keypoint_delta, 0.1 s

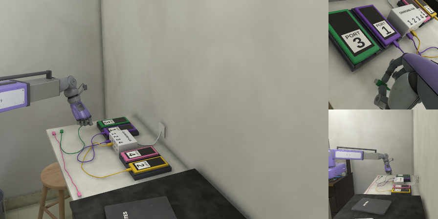R -381 750 1523, -11 94 31, 70 29 -65, 0, tips 18 38 105, 21 58 103, 7 32 70, -8 29 64, -17 31 56. Base. Camera 781, 1 39 92, 100 -3 0

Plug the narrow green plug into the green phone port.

R504503492517495515512496511t501511493i500493496m500500501r500500499l501500501 B500500500
